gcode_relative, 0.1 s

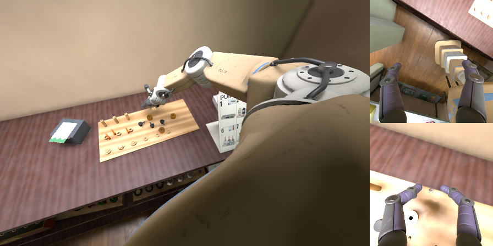R 618 -361 860, 66 -13 -74, -20 -98 0, 38, tips 0 -28 146, 0 27 147. L 355 312 1280, 0 0 -100, 0 -100 0, 126, tips 0 75 146, 0 -74 147. Base. Head -48 53. Camera 66 -55 1469, 40 -44 -80, -74 -67 0

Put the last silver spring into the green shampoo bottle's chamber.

T1 G91 G1 X-0.5 Y0.6 Z-3.9 A0.0 B0.0 C0.0 S32.5
T1 M100 (thumb) 0.0 5.1 0.0
T1 M100 (index) 0.0 -5.1 0.1
